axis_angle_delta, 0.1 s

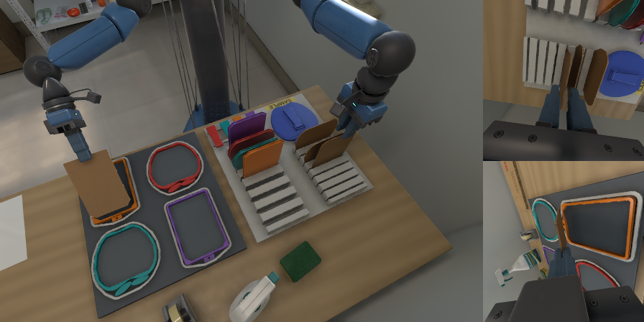R 451 -444 153, 74 10 -67, -66 -10 -74, 1. L 605 218 211, 0 -1 -100, -99 -13 0, 16. Base. Camera 901 -142 741, -47 14 -87, 29 96 0

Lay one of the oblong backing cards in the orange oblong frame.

right position: 0.0 0.0 -0.4; gripper: 0.0
left position: 0.0 0.0 -1.1
base: 0.0 0.0 0.0
